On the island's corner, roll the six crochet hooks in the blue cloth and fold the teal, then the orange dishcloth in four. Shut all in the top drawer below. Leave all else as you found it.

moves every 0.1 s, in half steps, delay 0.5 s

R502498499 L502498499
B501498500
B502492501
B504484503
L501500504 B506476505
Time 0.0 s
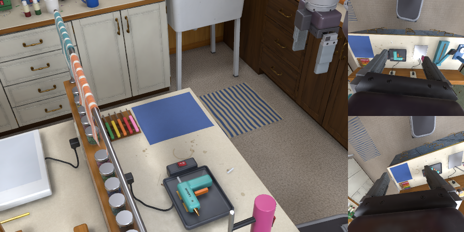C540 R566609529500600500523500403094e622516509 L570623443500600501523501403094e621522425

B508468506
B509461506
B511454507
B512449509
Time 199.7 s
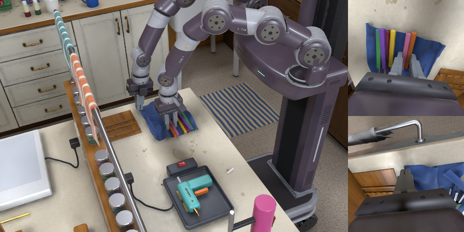C540 R451743552487599494592514537002e499633573 L483744526501600500407500463021e524631521

L507498487
L507498487
L507496487500500503500
L507496487
L507496487500500500500
L507498487
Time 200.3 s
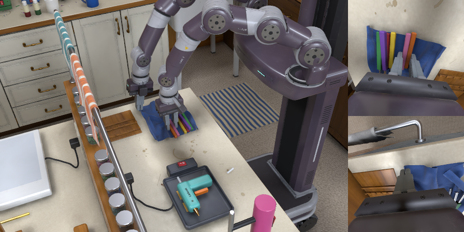C540 R451743552487599494592514537002e499633573 L483744524501600500407500463021e524631520

L507498487
L508498488
L507498492
hold
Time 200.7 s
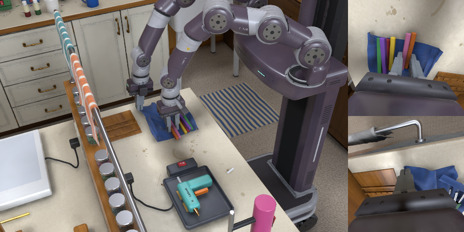C540 R451743551487599494592514537002e499633573 L484744522499600500407499463021e525630519

hold
R500498500501500502500
hold
hold
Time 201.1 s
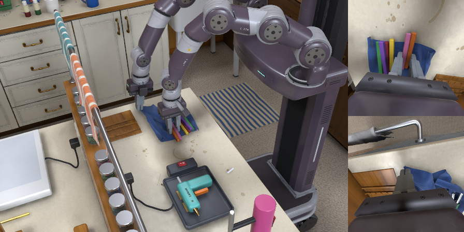C540 R452743551487599494592514537002e499633573 L485744519500600500407500462021e525629517

hold
hold
hold
hold
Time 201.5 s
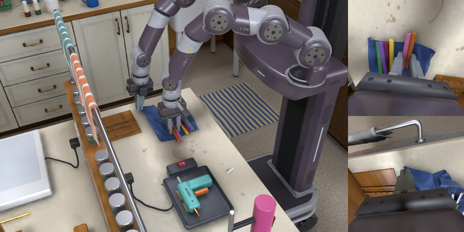C540 R451743551487599495592514537002e499633573 L485744519500600500407500462021e525629517

hold
hold
hold
hold
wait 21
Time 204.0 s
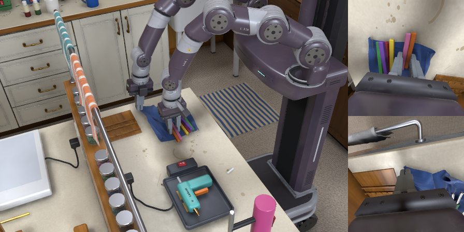C540 R451743551487599495592514537002e499633573 L485744519500600500407500462021e525629517

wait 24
L504498499500500500494
L505498496
L507496492
L507496489
L507498489
L507498489
L507498489
L510498490
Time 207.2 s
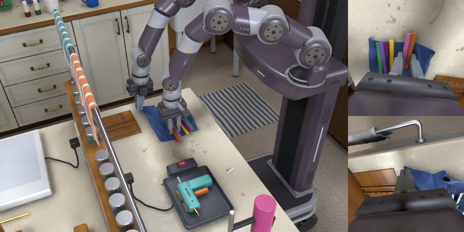C540 R451743551487599495592514537002e499633573 L486744518500600500407500462021e525629517

L510500490
L510500490
L510500490
L511498488
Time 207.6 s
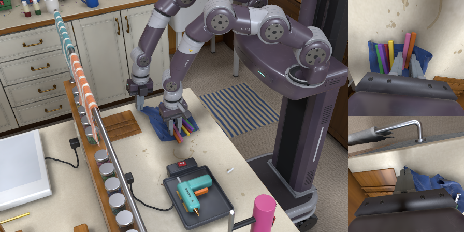C540 R452743551487599495592514537002e499633573 L486743516499600500407499462021e526628515

R503498500500500500500 L503498500500500500500
hold
hold
hold
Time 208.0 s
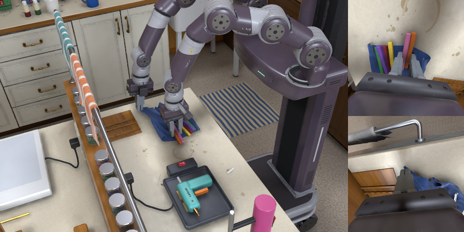C540 R452743551488599494592514537002e499633573 L487743515499600500407499462021e526628514

hold
hold
hold
hold
